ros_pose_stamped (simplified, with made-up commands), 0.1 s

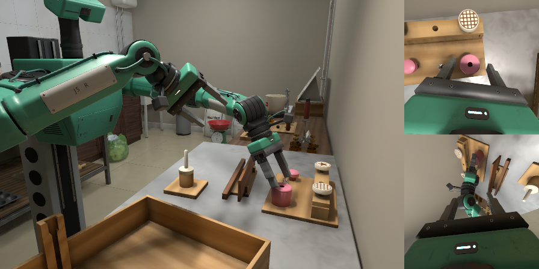R 643 -231 1082, 60 54 -59, -70 0 -71, 70. L 818 -137 887, 48 -19 -86, -37 -93 0, 76. Base. Camera 815 -876 1206, -28 92 -26, 96 29 0
right_pose: {position: {x: 0.6427, y: -0.2314, z: 1.0821}, orientation: {x: -0.702, y: 0.550, z: -0.078, w: 0.446}}
right_gripper: {position: 0.0704}
left_pose: {position: {x: 0.8185, y: -0.1369, z: 0.8866}, orientation: {x: 0.946, y: -0.184, z: 0.261, w: 0.051}}
left_gripper: {position: 0.0761}
base: {forward: 0.0000, left: 0.0000, turn_left: 0.000}

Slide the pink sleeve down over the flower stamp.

right_pose: {position: {x: 0.6430, y: -0.2316, z: 1.0819}, orientation: {x: -0.702, y: 0.550, z: -0.078, w: 0.446}}
left_pose: {position: {x: 0.8219, y: -0.1375, z: 0.8672}, orientation: {x: 0.946, y: -0.183, z: 0.261, w: 0.051}}
base: {forward: 0.0000, left: -0.0001, turn_left: 0.000}
